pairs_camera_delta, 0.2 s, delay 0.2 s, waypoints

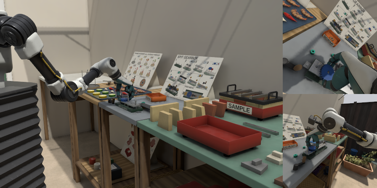R -93 22 1562, 1 98 20, 86 -11 50, 47, tips 15 14 125, 24 76 125, 7 75 125, -10 43 56, -22 42 51. Base. Camera 386, -1 -98 -20

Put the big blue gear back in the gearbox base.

position x=+1 y=-27 z=-6 rotation rx=+0.4 ry=+0.3 rz=-0.2 grip=+9 thumb thumb_x=+0 thumb_y=-2 thumb_z=+0 index index_x=+0 index_y=+2 index_z=+0 middle middle_x=+0 middle_y=+4 middle_z=+0 ring ring_x=+0 ring_y=-1 ring_z=+5 little little_x=+1 little_y=-2 little_z=+4 | base forward=+0 left=+0 turn_left=+0.0
